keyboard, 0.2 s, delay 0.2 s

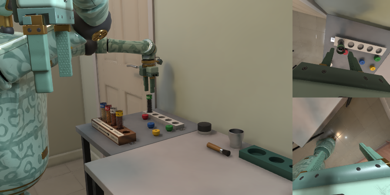R -136 69 422, 0 100 0, 4 0 -100, 110. L 5 322 1428, 0 100 0, 53 0 -85, 44. Base. Camera 1261, -1 25 97, 100 3 0

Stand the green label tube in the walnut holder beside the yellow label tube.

L> d1 f16
